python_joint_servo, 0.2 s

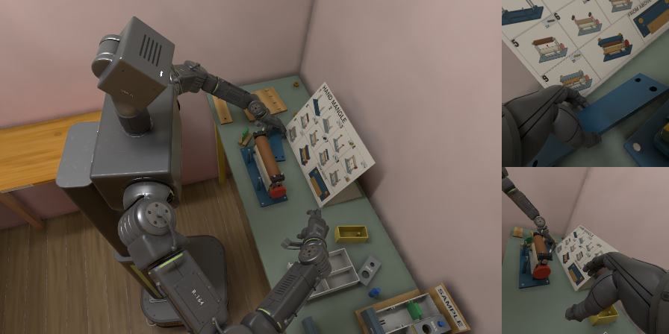R joints 52 57 -71 102 111 -36 -33, 483 -119 1093, -10 42 -90, 56 77 29, 67, tips 13 0 105, 20 79 106, 5 79 106, -8 34 55, -18 33 50. L joints 16 54 -45 66 85 -19 -8, 483 415 864, 1 -21 -98, -100 -4 -1, 46, tips 13 -11 105, 20 -69 105, 6 -69 105, -8 -33 50, -17 -33 45. Torso joints 927. Base. Camera 242 -515 2050, 8 54 -83, 99 -10 3
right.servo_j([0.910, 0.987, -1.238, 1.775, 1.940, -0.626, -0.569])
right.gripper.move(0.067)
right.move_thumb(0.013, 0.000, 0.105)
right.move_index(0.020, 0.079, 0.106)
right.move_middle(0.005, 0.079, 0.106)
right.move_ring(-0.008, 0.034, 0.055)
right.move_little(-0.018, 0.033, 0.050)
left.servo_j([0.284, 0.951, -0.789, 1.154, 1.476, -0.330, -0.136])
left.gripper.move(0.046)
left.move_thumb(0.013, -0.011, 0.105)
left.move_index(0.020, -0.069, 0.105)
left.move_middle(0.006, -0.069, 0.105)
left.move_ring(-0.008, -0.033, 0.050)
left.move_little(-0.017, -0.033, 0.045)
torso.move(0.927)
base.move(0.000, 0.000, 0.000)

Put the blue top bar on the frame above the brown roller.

right.servo_j([0.909, 0.986, -1.238, 1.774, 1.940, -0.626, -0.570])
right.move_little(-0.018, 0.033, 0.049)
left.servo_j([0.267, 0.940, -0.754, 1.153, 1.462, -0.342, -0.145])
left.gripper.move(0.031)
left.move_thumb(0.016, -0.047, 0.093)
left.move_index(0.019, -0.050, 0.101)
left.move_middle(0.005, -0.050, 0.100)
left.move_ring(-0.009, -0.033, 0.049)
left.move_little(-0.017, -0.033, 0.044)
